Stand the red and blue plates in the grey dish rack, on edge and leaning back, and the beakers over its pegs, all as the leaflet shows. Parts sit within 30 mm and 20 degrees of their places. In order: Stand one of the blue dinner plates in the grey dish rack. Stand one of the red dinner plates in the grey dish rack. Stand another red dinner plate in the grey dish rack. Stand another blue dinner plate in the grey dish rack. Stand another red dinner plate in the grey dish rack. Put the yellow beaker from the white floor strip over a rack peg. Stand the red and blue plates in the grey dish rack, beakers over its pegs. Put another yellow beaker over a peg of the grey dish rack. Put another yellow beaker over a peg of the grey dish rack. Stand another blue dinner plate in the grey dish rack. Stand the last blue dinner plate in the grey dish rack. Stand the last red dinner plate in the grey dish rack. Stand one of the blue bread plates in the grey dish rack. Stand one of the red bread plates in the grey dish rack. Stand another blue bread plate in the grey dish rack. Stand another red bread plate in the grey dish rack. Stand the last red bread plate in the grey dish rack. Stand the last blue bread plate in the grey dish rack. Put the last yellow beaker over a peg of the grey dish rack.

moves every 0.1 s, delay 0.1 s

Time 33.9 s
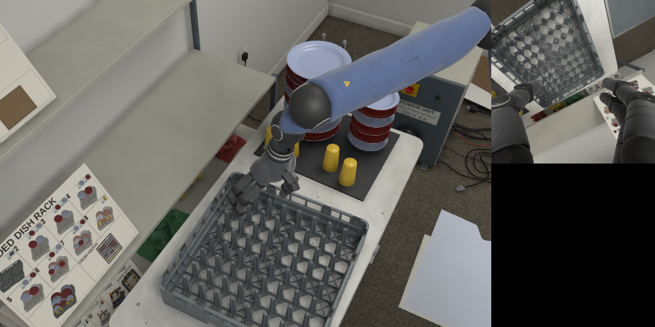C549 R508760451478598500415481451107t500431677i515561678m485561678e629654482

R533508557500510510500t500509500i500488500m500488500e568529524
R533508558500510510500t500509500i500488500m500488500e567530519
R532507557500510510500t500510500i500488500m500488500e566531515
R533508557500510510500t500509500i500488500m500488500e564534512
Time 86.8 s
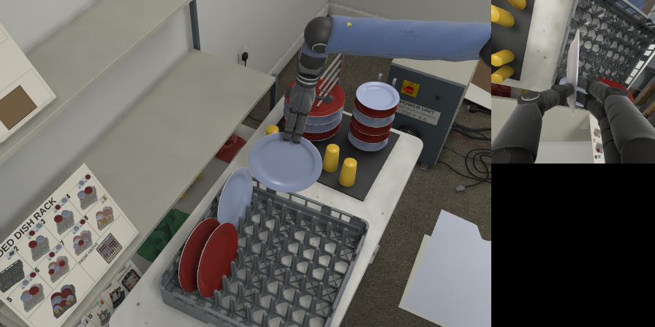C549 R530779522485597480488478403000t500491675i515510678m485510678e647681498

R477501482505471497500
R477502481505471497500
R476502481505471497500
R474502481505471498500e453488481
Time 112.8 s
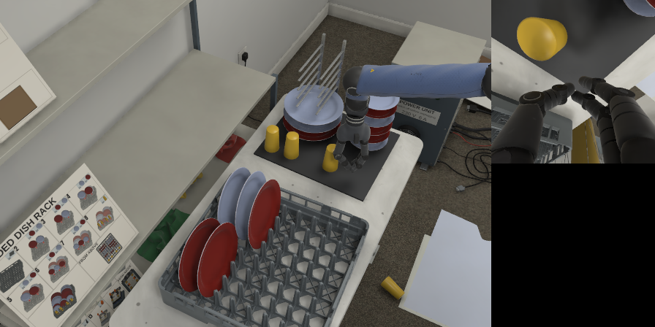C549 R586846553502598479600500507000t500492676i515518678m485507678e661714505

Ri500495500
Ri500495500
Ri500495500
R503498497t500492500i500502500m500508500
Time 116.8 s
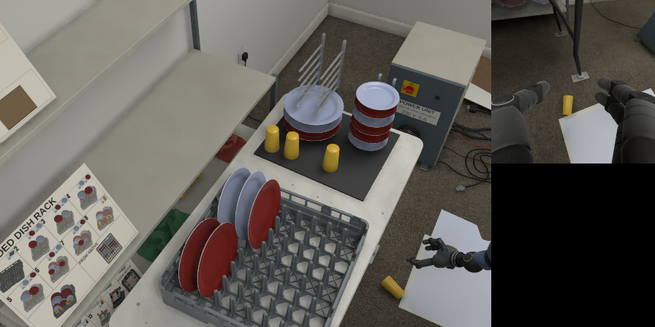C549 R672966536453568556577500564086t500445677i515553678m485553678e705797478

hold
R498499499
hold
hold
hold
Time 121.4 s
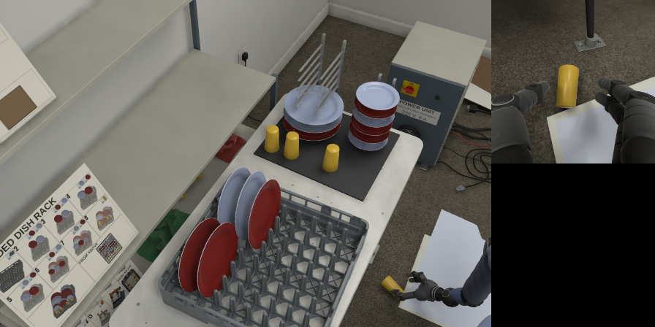C549 R671999536453567557577500564086t500445677i515553678m485553678e705867477

hold
hold
hold
R498504496501501500500t500503500i500497500m500497500e501512492
R496510493502502501500t500505500i500495500m500495500e504519486
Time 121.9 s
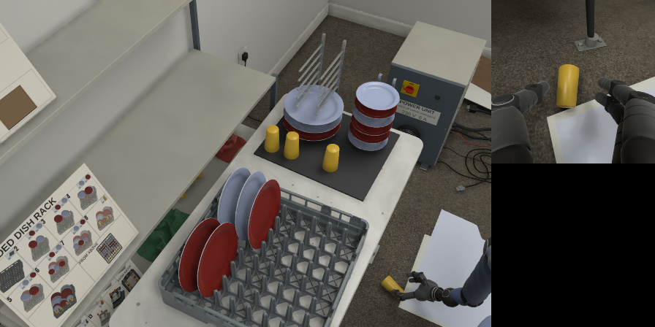C549 R671999536452568556577500564086t500445677i515553678m485553678e704867477

R496514491t500505500m500495500e505524482
R496515492t500505500i500495500m500495500e503524482
R497515494t500505500i500495500m500495500e497523483
R498516497t500505500i500495500m500495500
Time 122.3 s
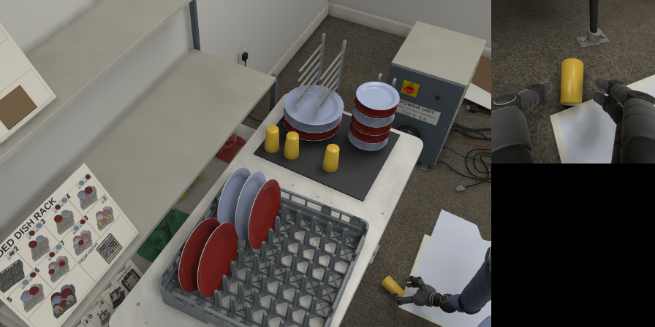C549 R669999533453566558578500563075t500450677i515549678m485548678e707874471

R500514499t500505500i500495500m500495500
R499511499t500505500i500495500m500495500
R501507499t500505500i500495500m500495500
R499504499t500505500i500495500m500495500
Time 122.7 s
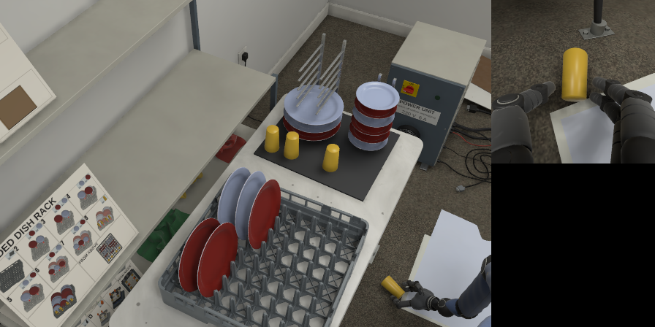C549 R669999533453566558578500563063t500457677i515543678m485542678e704882466

Rt500505500i500495500m500495500
R500501499t500505500i500495500m500495500
Rt500505500i500495500m500495500
Rt500505500i500495500m500495500
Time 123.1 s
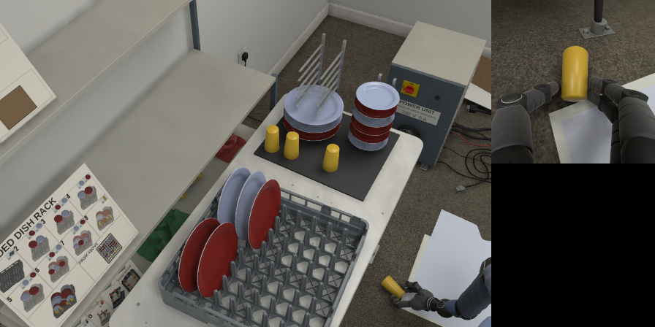C549 R669999533453566559578499563052t500463677i515537678m485538678e703883465

Rt500505500i500495500m500495500
Rt500505500i500495500m500495500
Rt500501500i500499500m500495500
Rm500495500
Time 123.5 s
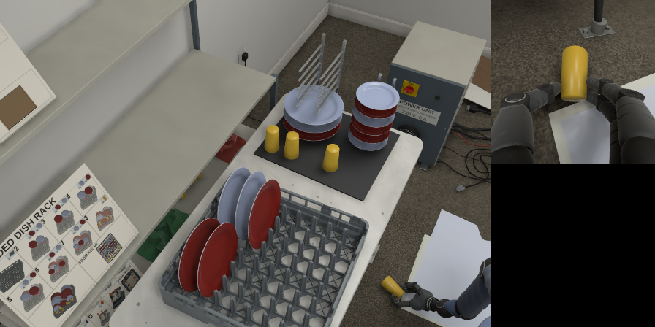C549 R669999533453566559578499563043t500468677i515532679m485534678e703883465

Rt500503499i500497499m500498499
Rt500509497i500493498m500495498
Rt500514496i500489497m500491497
Rt500515496i500488497m500489498
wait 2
R501498499
R501495499e499500497
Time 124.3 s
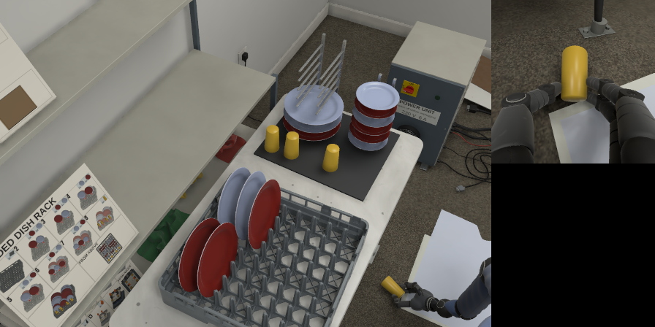C549 R669999533453566559578500563040t500470676i515532678m485532678e703883465

R500490499e498496497
R500484500e498491496
R500480500e498487496
R501477500e499483497
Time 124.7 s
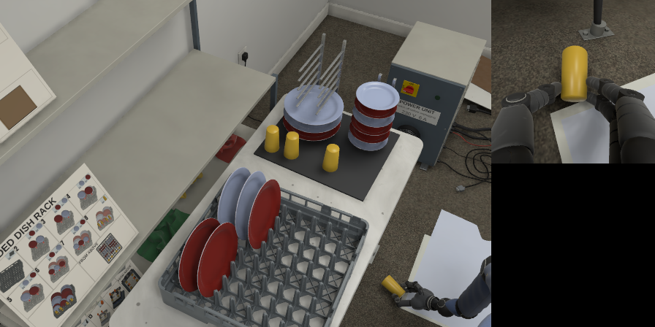C549 R669999533453566558578500563040t500469676i515532678m485532678e703880465

R500473499e500479500
R500471499e501476501
R500472500e500478500
R499475500e499482498
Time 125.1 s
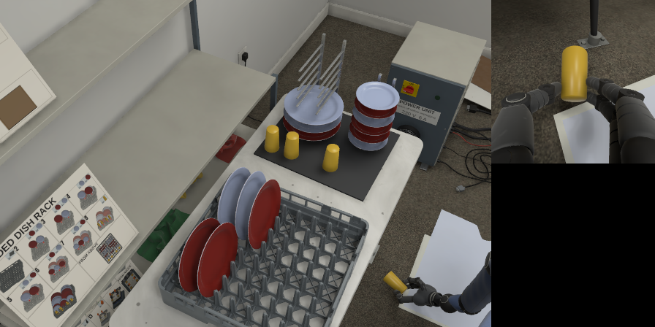C549 R669999532453566558578500563040t500469676i515532678m485532678e704869466

R499477500e498484497
R500478500e497485496
R499477500e498484496
R499476499e498483497
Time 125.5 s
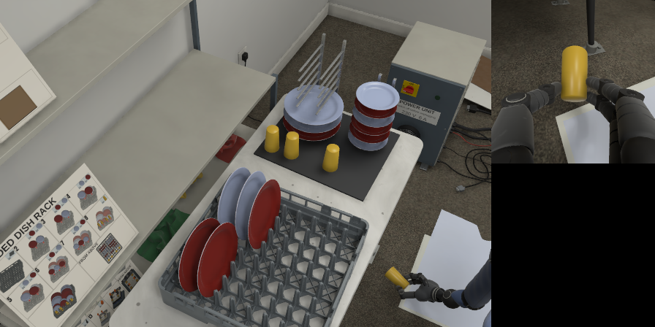C549 R669999533453566558578500563040t500469676i515532678m485532678e704860467

R500477499e498483496
R500476500e498483496
R500475500e498482497
R500474500e499481498
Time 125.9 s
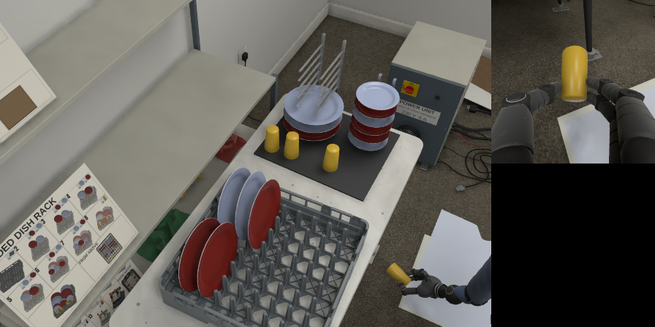C549 R669999532453566558578500563040t500469676i515532678m485532678e704851466

R500476499e498483497
R500476500e498483497
R499476500e498483497
R500477500e498484496
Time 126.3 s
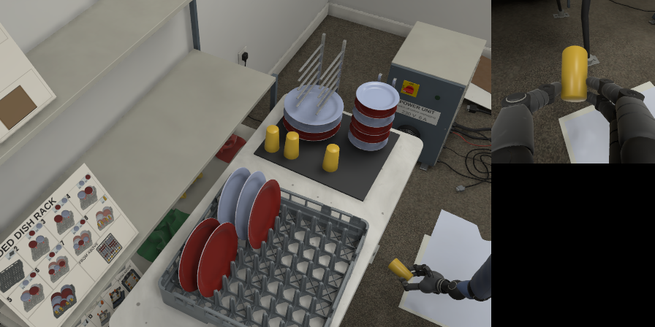C549 R669999533453566558578500563040t500469676i515532678m485532678e704841467

R500478499e498484496
R500477499e498484496
R500475499e499482497
R500475500e498482497
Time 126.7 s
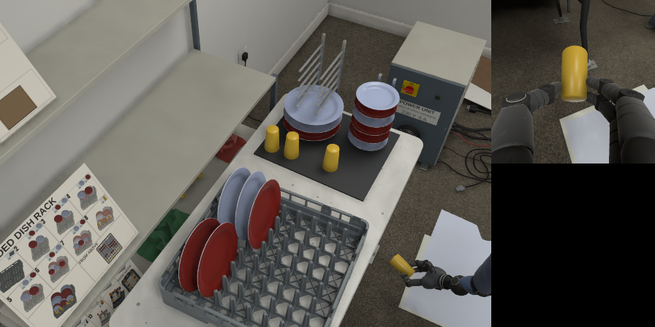C549 R669999532453566558578500563040t500469676i515532678m485532678e704832466

R500476500e498483496
R499476500e498483496
R500475499e499482497
R500476499e498483497
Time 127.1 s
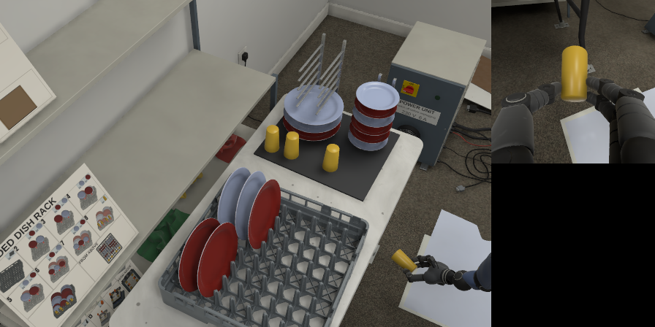C549 R669989533453566558578500563040t500469676i515532678m485532678e704823466

R500480499e496487494
R499485499e495493492
R500489499e496497493
R501493500
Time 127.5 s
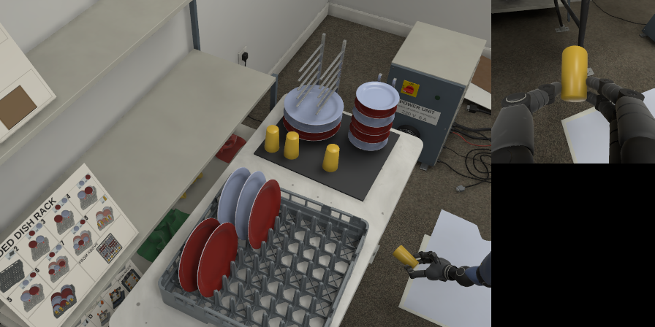C549 R668982532453566558578500563040t500469676i515532678m485532678e703816465

hold
hold
hold
hold
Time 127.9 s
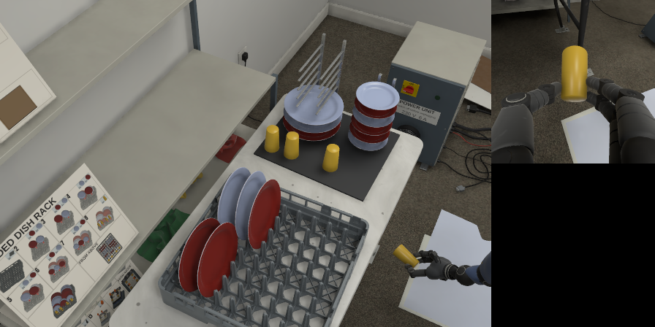C549 R669981533453566558578500563040t500469676i515532678m485532678e703815465

R498490493497500498500
R496481486492501497500
R495471480488503495500e523448529
R492467474486503494500e534443524
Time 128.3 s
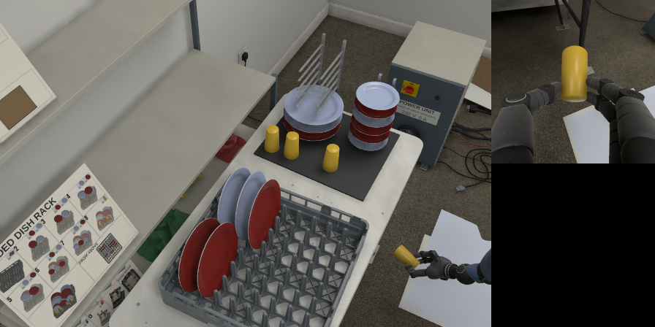C549 R668978530455570555578501562040t500469676i515532678m485532678e705807470

R489461471484503493500e536440520
R486456468481503493500e535440516
R484451466480503492500e530441513
R482448463479503492500
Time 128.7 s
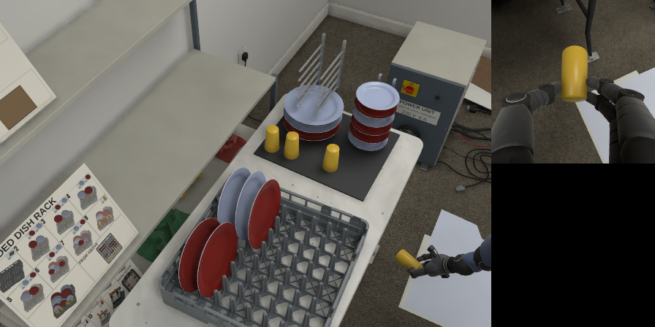C549 R665963518465584541582506557040t500469676i515532678m485532678e720782479

R480445462479504492500
R480444462479504492500
R479444463480504492500
R479445463481503493500
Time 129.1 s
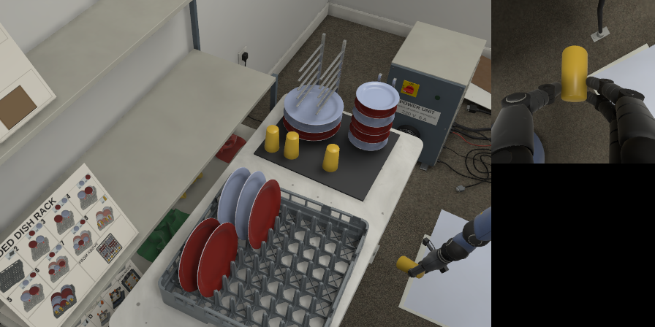C549 R658942502477596518586511549040t500469676i515532678m485532678e730761482

R478445464483503493500e499477506
R478444465484504493500e496479507
R476443466484504493500e494483507
R476444466485503493500e493486507
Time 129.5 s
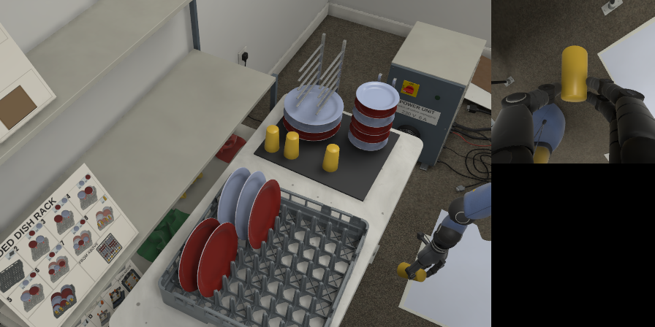C549 R649919487487599497590514541040t500469676i515532678m485532678e732750483

R476444467487503494500e490487508
R475444468488503494500
R475444468488503495500
R474443468489503495500
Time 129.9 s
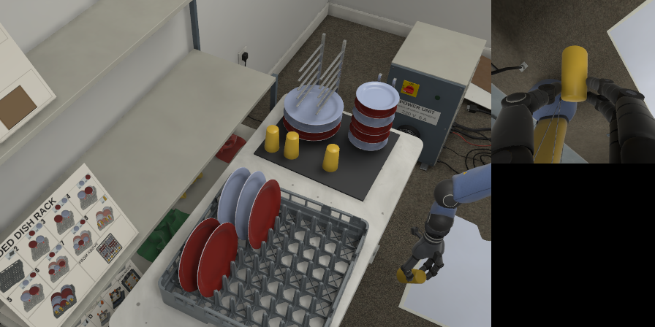C549 R640896473494598480593513534040t500469676i515532678m485532678e730744486

R474443468490503495500
R474443468490503495500e484489510
R473443469491503496500e481487511
R471443470492503496500
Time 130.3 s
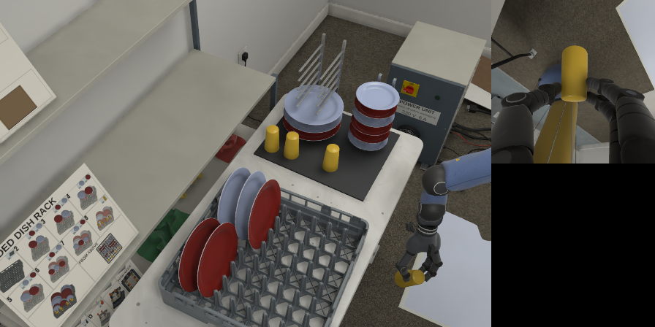C549 R630873459498595467595511528040t500469676i515532678m485532678e726740488

R471444469492502496500
R470446469492502496500
R467446469492502496500
R464448469492502496500e466488515
